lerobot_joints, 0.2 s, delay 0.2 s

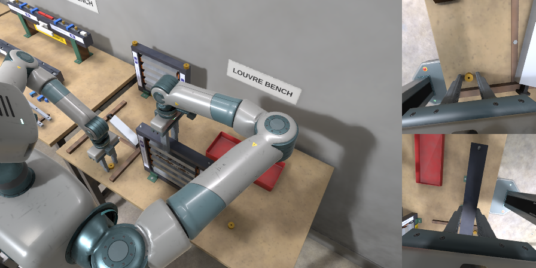R joints 97 22 -95 117 -86 85 4, 488 -34 1046, 0 -1 -100, -100 0 0, 39. L joints 77 47 -122 127 -126 64 1, 399 243 777, 0 0 -100, 100 0 0, 42. Torso joints 775. Base. Camera 0 -437 1902, 54 31 -79, 53 -84 3
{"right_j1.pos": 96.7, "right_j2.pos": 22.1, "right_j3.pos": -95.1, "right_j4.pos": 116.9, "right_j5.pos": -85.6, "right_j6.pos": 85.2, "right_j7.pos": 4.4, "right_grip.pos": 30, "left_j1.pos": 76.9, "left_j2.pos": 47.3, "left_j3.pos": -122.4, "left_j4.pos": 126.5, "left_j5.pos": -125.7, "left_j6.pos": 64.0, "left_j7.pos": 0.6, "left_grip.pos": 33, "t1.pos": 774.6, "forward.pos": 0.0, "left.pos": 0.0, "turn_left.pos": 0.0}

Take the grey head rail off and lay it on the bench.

{"right_j1.pos": 101.4, "right_j2.pos": 24.8, "right_j3.pos": -91.3, "right_j4.pos": 116.8, "right_j5.pos": -79.2, "right_j6.pos": 88.8, "right_j7.pos": 1.8, "right_grip.pos": 23, "left_j1.pos": 83.3, "left_j2.pos": 49.2, "left_j3.pos": -120.9, "left_j4.pos": 131.5, "left_j5.pos": -119.0, "left_j6.pos": 66.5, "left_j7.pos": -0.5, "left_grip.pos": 33, "t1.pos": 773.2, "forward.pos": 0.1, "left.pos": -0.1, "turn_left.pos": 0.0}
